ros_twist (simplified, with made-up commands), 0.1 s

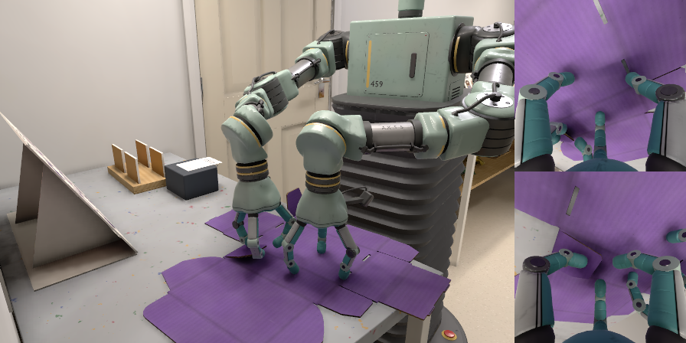R 631 -12 23, 0 14 -99, 1 99 14, 40, tips 0 -29 134, 24 14 133, -24 14 132. L 589 90 18, 0 -1 -100, 2 100 -1, 84, tips 0 50 147, 44 -25 147, -43 -25 147. Base. Camera 1122 420 416, -70 -63 -33, -66 75 -3

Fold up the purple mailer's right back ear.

right_twist: {linear: {x: 0.000, y: 0.000, z: 0.000}, angular: {x: 0.00, y: 0.00, z: 0.00}}
right_gripper: {position: 0.041}
right_thumb: {thumb_x: 0.000, thumb_y: 0.000, thumb_z: 0.000}
right_index: {index_x: 0.000, index_y: 0.000, index_z: 0.000}
right_middle: {middle_x: 0.000, middle_y: 0.000, middle_z: 0.000}
left_twist: {linear: {x: 0.000, y: 0.000, z: 0.000}, angular: {x: 0.00, y: 0.00, z: 0.00}}
left_gripper: {position: 0.084}
left_thumb: {thumb_x: 0.000, thumb_y: 0.000, thumb_z: 0.000}
left_index: {index_x: 0.000, index_y: 0.000, index_z: 0.000}
left_middle: {middle_x: 0.000, middle_y: 0.000, middle_z: 0.000}
cmd_vel: {linear: {x: 0.000, y: 0.000}, angular: {z: 0.00}}
